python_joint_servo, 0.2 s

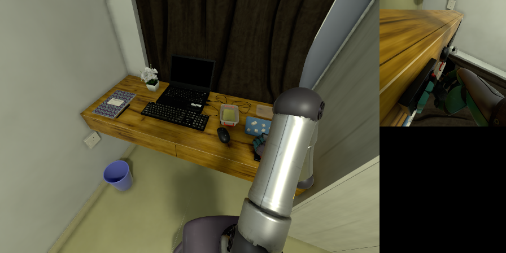R joints 22 50 -31 120 -62 -91 -57, 498 -214 61, 90 -32 -29, 33 94 0, 36, tips 16 22 124, 22 73 126, 4 72 125, -12 64 121, -28 68 110. Torso joints 560. Base. Camera 21 153 695, 68 1 -74, 1 -100 0
arm.servo_j([0.384, 0.876, -0.547, 2.103, -1.083, -1.587, -0.988])
arm.gripper.move(0.036)
arm.move_thumb(0.016, 0.022, 0.124)
arm.move_index(0.022, 0.073, 0.126)
arm.move_middle(0.004, 0.072, 0.125)
arm.move_ring(-0.012, 0.064, 0.121)
arm.move_little(-0.028, 0.068, 0.110)
torso.move(0.560)
base.move(0.000, 0.000, 0.000)

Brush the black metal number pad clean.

arm.servo_j([0.380, 0.887, -0.537, 2.063, -1.069, -1.565, -0.964])
arm.gripper.move(0.021)
arm.move_thumb(0.020, 0.059, 0.110)
arm.move_index(0.020, 0.050, 0.118)
arm.move_middle(0.004, 0.059, 0.120)
arm.move_ring(-0.012, 0.065, 0.122)
